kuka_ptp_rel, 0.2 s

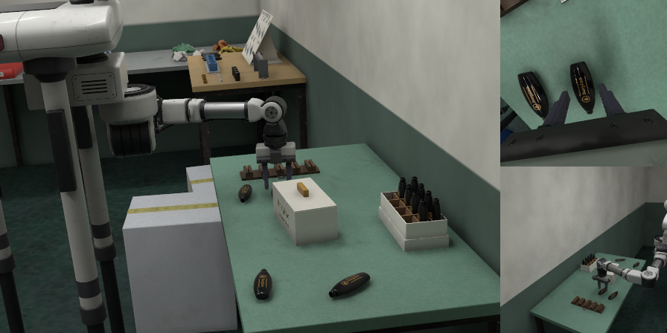R joints -92 83 92 111 97 90 -100, 615 270 36, 0 0 -100, 98 -17 0, 53. Torso joints 643. Base. Camera 364 -1486 708, 9 94 -33, 99 -12 -6

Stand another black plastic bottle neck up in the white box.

PTP_REL {A1 -0.01, A2 -0.90, A3 1.48, A4 -0.29, A5 1.34, A6 -1.07, A7 0.10}
